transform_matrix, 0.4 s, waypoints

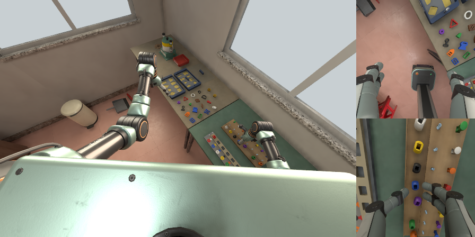R 391 -423 56, 4 -4 -100, 67 -74 5, 27, tips 0 -22 145, 12 21 147, -12 21 147. L 599 164 261, 0 0 -100, 0 -100 0, 126, tips 0 75 145, 12 -74 147, -12 -74 147. Base. Camera 118 2 852, 47 2 -88, 5 -100 0
right matrix: 0.740 0.671 0.037 0.391 0.672 -0.740 -0.035 -0.423 0.004 0.051 -0.999 0.056; gripper: 0.027; thumb: 0.000 -0.022 0.145; index: 0.012 0.021 0.147; middle: -0.012 0.021 0.147
left matrix: 1.000 0.000 -0.002 0.599 0.000 -1.000 0.001 0.164 -0.002 -0.001 -1.000 0.261; gripper: 0.126; thumb: 0.000 0.075 0.145; index: 0.012 -0.074 0.147; middle: -0.012 -0.074 0.147
base: 0.000 0.000 0.000

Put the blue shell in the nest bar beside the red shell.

right matrix: 0.740 0.671 0.037 0.391 0.672 -0.740 -0.036 -0.423 0.003 0.052 -0.999 0.031; middle: -0.012 0.021 0.146
left matrix: 1.000 0.000 -0.001 0.598 0.000 -1.000 0.000 0.164 -0.001 0.000 -1.000 0.261
